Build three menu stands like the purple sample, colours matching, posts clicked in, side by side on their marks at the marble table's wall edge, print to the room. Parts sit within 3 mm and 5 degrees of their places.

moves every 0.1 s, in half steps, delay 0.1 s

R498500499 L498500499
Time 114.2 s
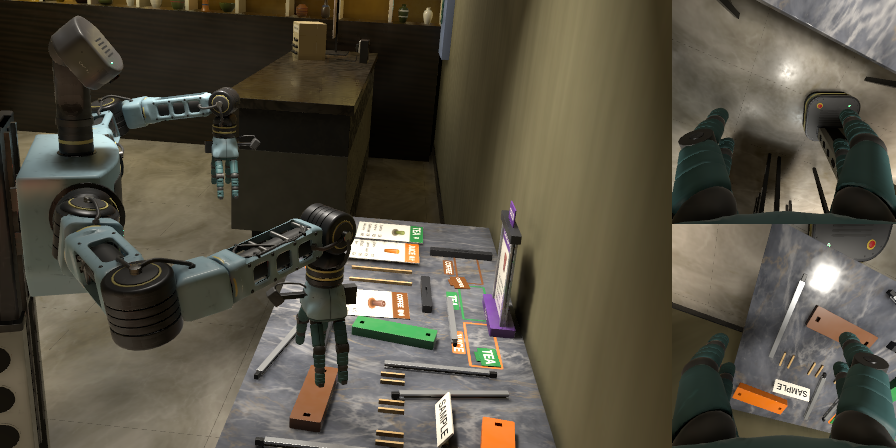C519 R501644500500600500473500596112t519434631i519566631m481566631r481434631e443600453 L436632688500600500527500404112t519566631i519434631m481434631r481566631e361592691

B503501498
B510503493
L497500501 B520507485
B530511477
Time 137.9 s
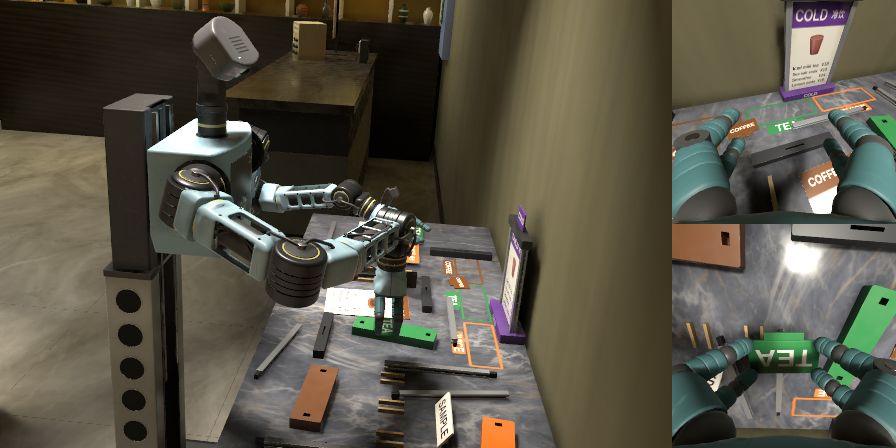C519 R533668574501600501505499600057t519464619i519537619m481536619r481463619e488613513 L559657672584540464460500408092t519554631i519446631m481447632r481554631e445648722

hold
hold
hold
hold
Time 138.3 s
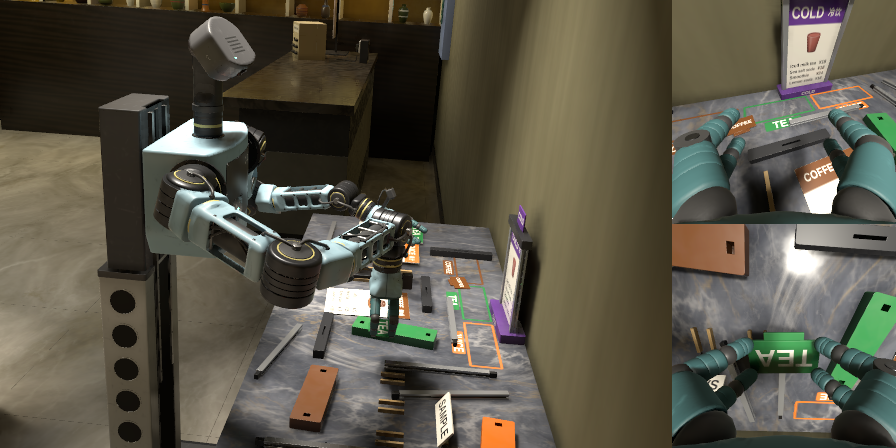C519 R534669574500600500506500600057t519464619i519537619m481536619r481463619e487613513 L560658672584541464460499408092t519554631i519446631m481447632r481554631e444648722

hold
hold
hold
hold
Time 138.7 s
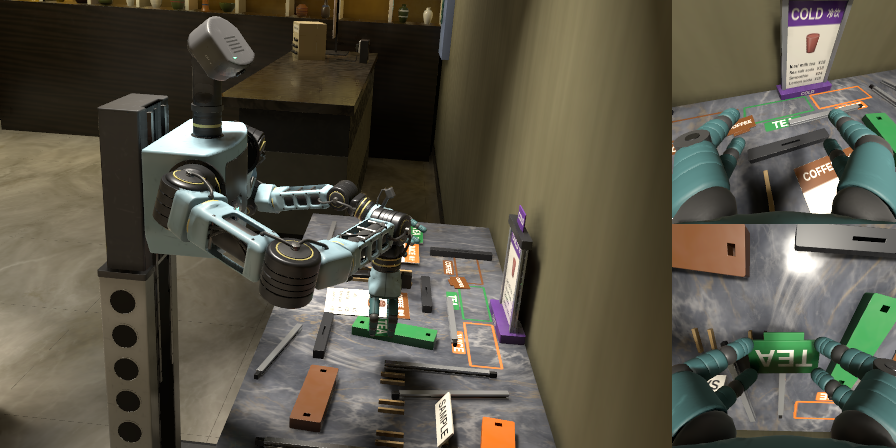C519 R533668574500600500506500600057t519464619i519537619m481536619r481463619e487613513 L559658672584541464460500408092t519554631i519446631m481447632r481554631e444648722

hold
hold
R485512510500502500500
R473528524500504500500
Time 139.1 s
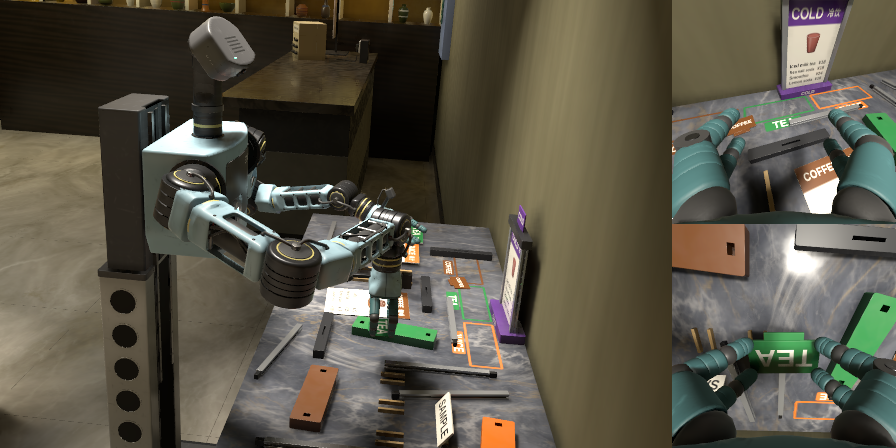C519 R533669574500600500506500600057t519464619i519537619m481536619r481463619e487613513 L559657672584541464460500408092t519554631i519446631m481447632r481554631e444648722

R454550541
R444562551500506500500
R444562551
R452552544500504500500
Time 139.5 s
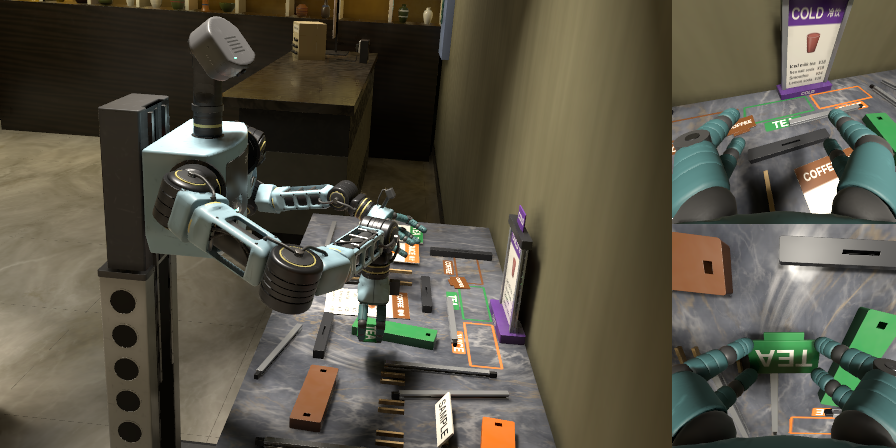C519 R526677581500600500508500600057t519464619i519537619m481536619r481463619e487618515 L559658672584541464460500408092t519554631i519446631m481447632r481554631e444648722

R464538532500504500500
R474526522
R484516512
R490508506
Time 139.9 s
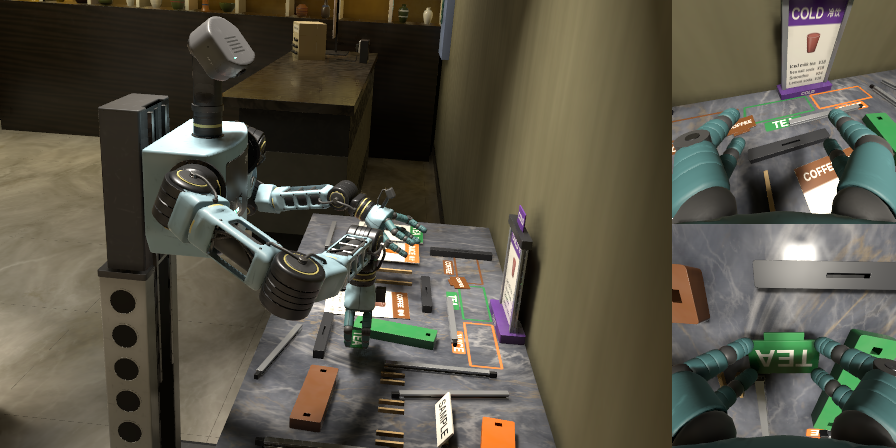C519 R521682586500600500510500599057t519464619i519537619m481536619r481463619e488621517 L559658672584541464460500408092t519554631i519446631m481447632r481554631e444648722

hold
hold
R497500501
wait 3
R498512499
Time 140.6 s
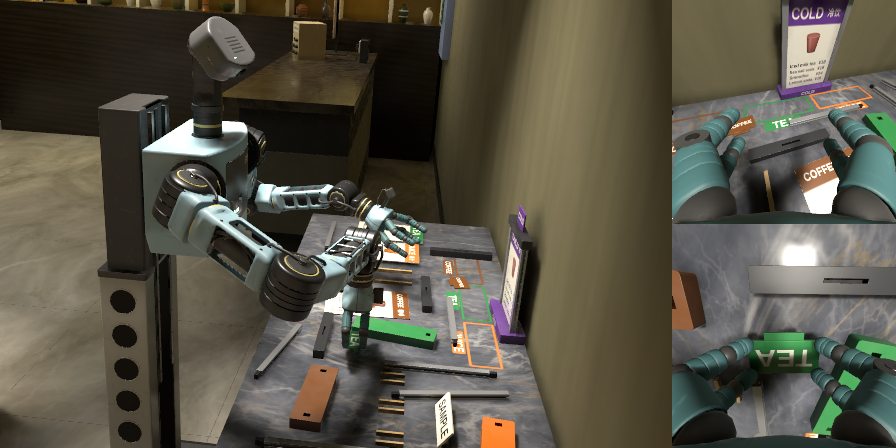C519 R521683586500600500510500599057t519464619i519537619m481536619r481463619e488622517 L559658672584541464460500408092t519554631i519446631m481447632r481554631e444648722

R498524499
R499536497501502498500
R501538498
R499532497
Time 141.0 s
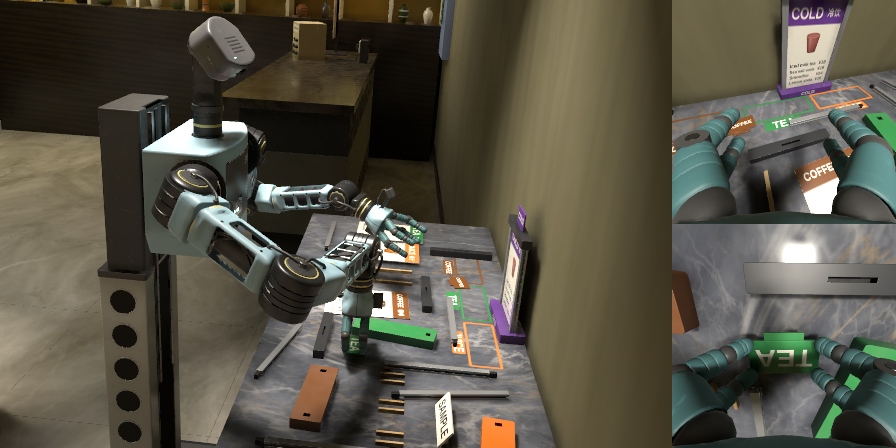C519 R521688586500600500511500599057t519464619i519537619m481536619r481463619e487623518 L559658672584541464460500408092t519554631i519446631m481447632r481554631e444648722

R498522499
R498514499
R498510499
hold
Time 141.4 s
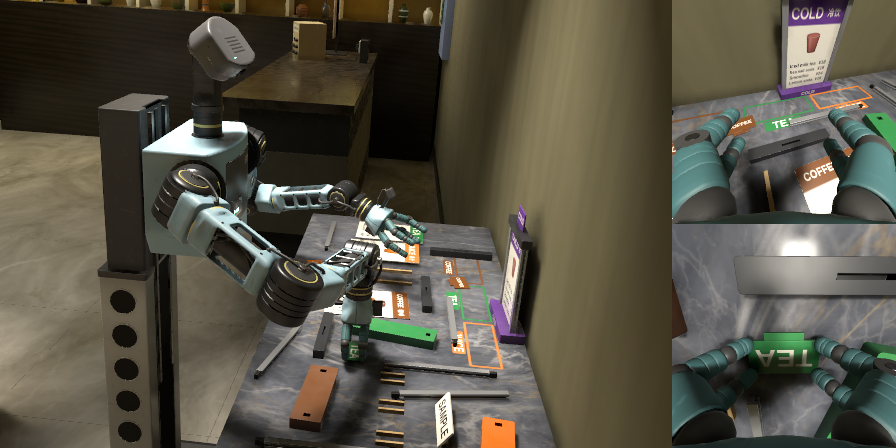C519 R521691586501600500511500599057t519464619i519537619m481536619r481463619e487625518 L559658672584541464460500408092t519554631i519446631m481447632r481554631e444648722

R498504499
hold
hold
hold
R498494499t500505499i500491498m500491498r500509498
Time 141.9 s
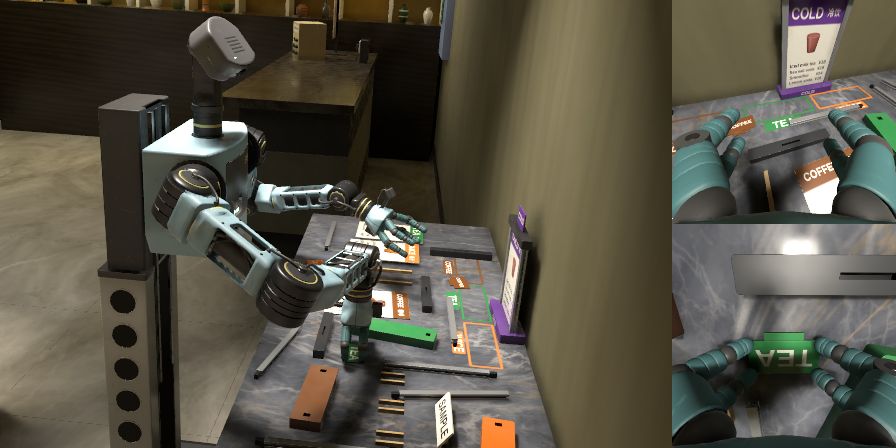C519 R521691586501600500511500599057t519464619i519537619m481536619r481463619e487625518 L559658672584541464460500408092t519554631i519446631m481447632r481554631e444648722

R498490499t500502500i500497500m500497500r500503500
R498484499500498500500t500499502i500501502m500501502r500499502
R498480499t500497505i500503505m500503505r500497505
R497468501t500497504m500503504r500497504
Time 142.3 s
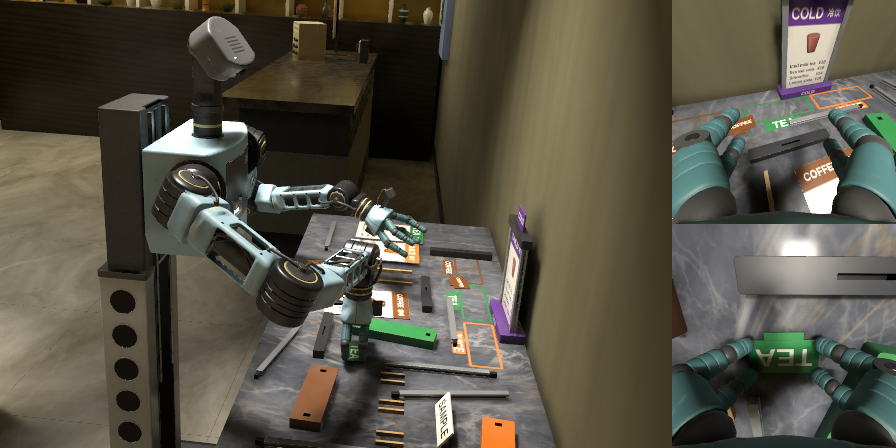C519 R521690586501600500510500599059t519462621i519537621m481537621r481463621e487624518 L559658672584541464460500408092t519554631i519446631m481447632r481554631e444648722

R497458501i500502503
R497464501r500499501
hold
hold
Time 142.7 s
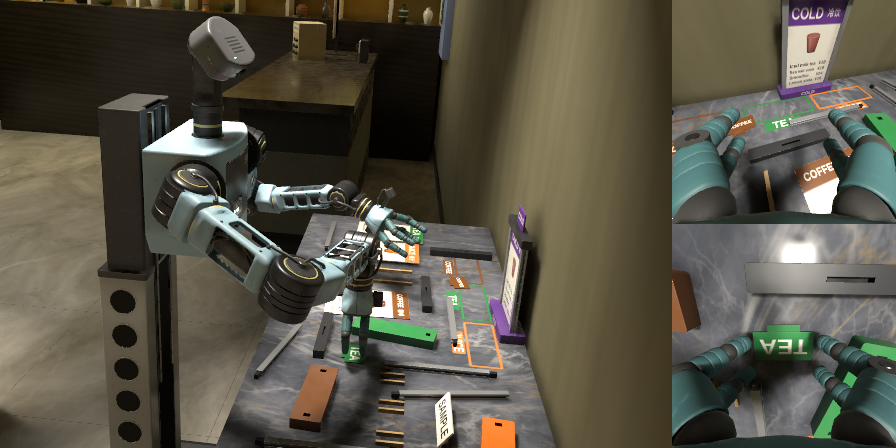C519 R521684586501600500510500599063t519460624i519540624m481540624r481460624e487622517 L559658672584541464460500408092t519554631i519446631m481447632r481554631e444648722

hold
R498498499
hold
R498494499
R498468499
R498438499e507472495
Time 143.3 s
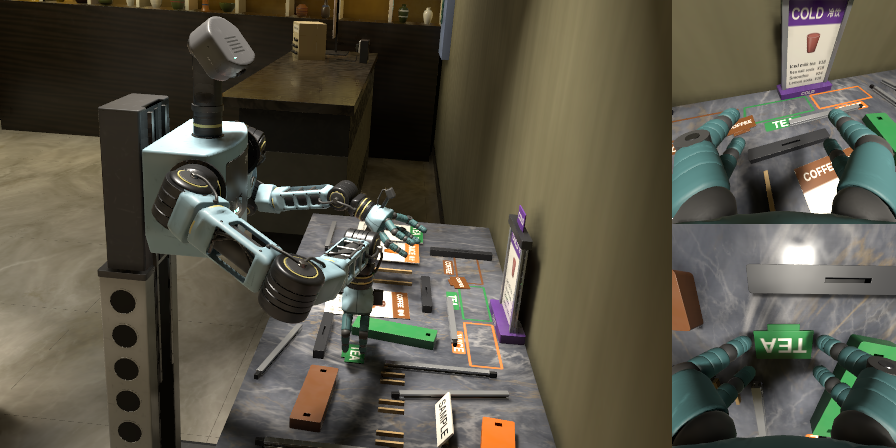C519 R521684586501600500510500599063t519460624i519540624m481540624r481460624e487622517 L559658672584541464460500408092t519554631i519446631m481447632r481554631e444648722

R498416499i500501500e510462494
R497414498e510460494
R497436498
hold
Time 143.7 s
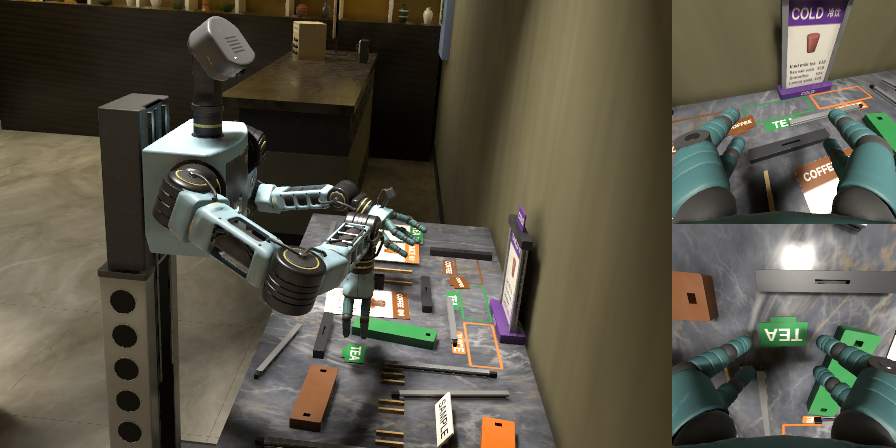C519 R521672586501600500510500599063t519460624i519540624m481540624r481460624e489616516 L559658672584541464460500408092t519554631i519446631m481447632r481554631e444648722

hold
hold
hold
hold
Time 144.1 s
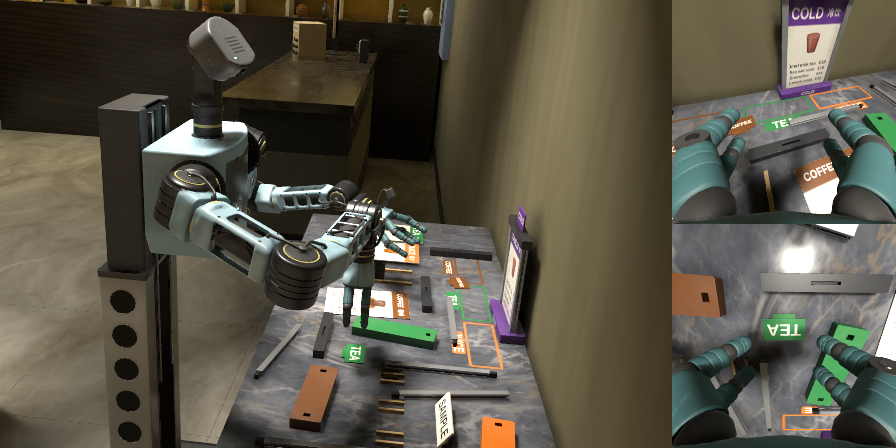C519 R521669586501600500510500599064t519460624i519540624m481540624r481460624e489616516 L560658672584541464460500408092t519554631i519446631m481447632r481554631e444648722

B503500500
B513500500
R500500500 B526500500
B539500500
B548500500
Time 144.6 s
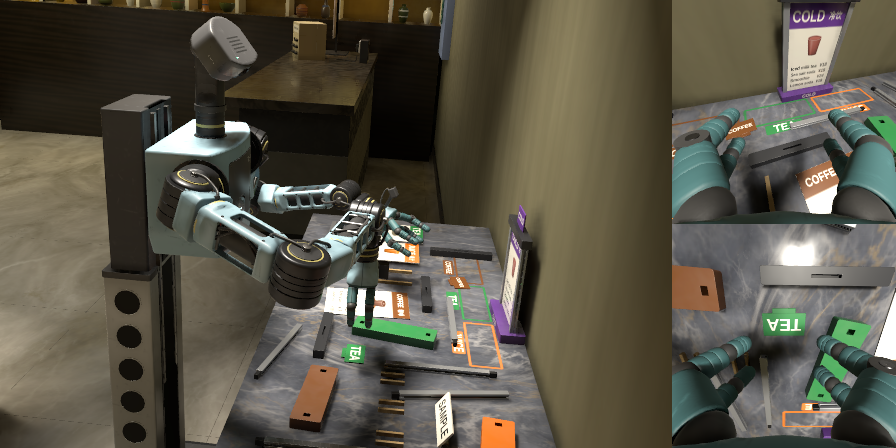C519 R527669585501600500510500599064t519460624i519540624m481540624r481460624e498616515 L565657671584540464460500408092t519554631i519446631m481447632r481554631e453648721

B552500500
B551500500
B546500500
B537500500
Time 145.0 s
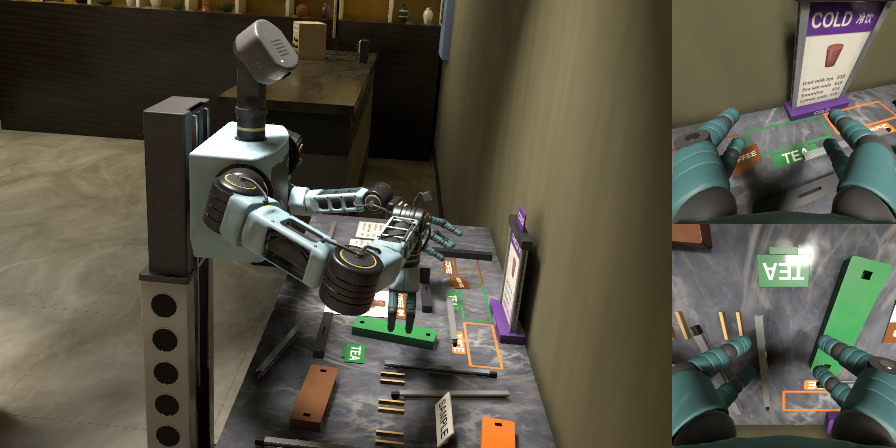C519 R549669583500600500510500599064t519460624i519540624m481540624r481460624e519616513 L588658669584541464460500408092t519554631i519446631m481447632r481554631e474648718

B525500500
hold
hold
hold
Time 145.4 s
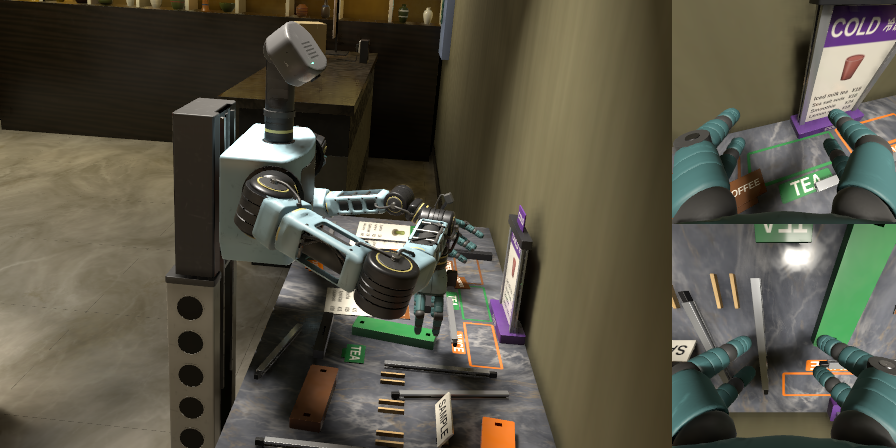C519 R558669582500600500510500599064t519460624i519540624m481540624r481460624e525616512 L596658668584541464460500408092t519554631i519446631m481447632r481554631e480648718

hold
hold
hold
hold
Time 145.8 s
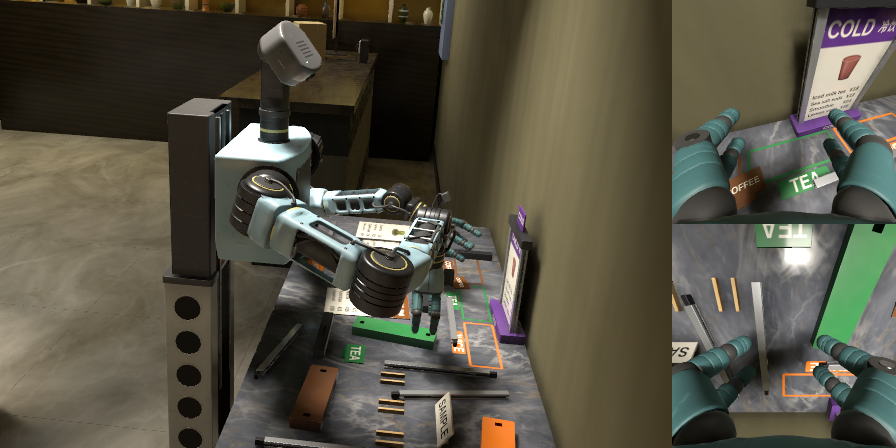C519 R557669582500600500510500599064t519460624i519540624m481540624r481460624e525616512 L596658668584541464460500408092t519554631i519446631m481447632r481554631e480648718

hold
Rt500499500m500501500
Rt500496502i500504502m500504502r500496502
Rt500487506i500512506m500513506r500488506
